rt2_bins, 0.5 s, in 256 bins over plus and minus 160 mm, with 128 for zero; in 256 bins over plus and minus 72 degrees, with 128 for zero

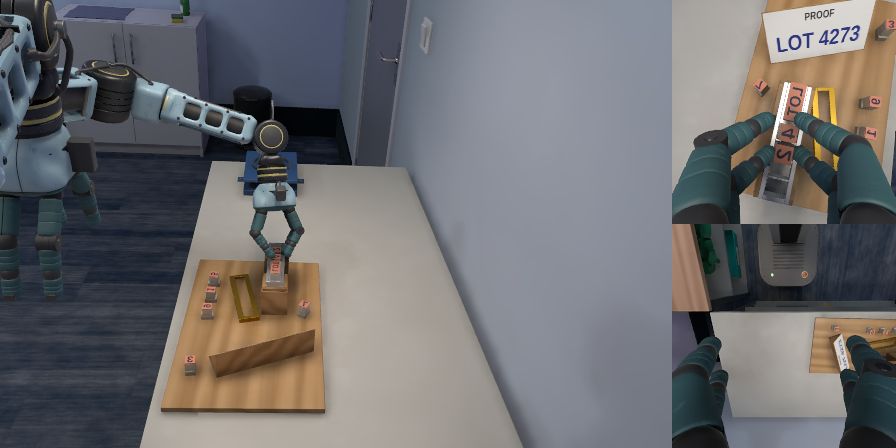R 283 -32 402, 0 0 -100, 0 100 0, 112, tips 19 -66 131, 19 66 131, -19 66 131, -19 -66 131. L 516 389 117, 9 -47 -88, -98 -18 -1, 17, tips 19 17 131, 19 -16 131, -19 -16 131, -19 16 131. Camera 508 -535 746, 11 85 -52, 99 -8 8

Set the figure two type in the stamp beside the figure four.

0 128 128 128 128 128 128 0 128 128 128 128 128 128 128 128 128 128 128 128 128 128 128 128 128 128 202 128 131 128 128 124 128 128 123 128 128 134 129
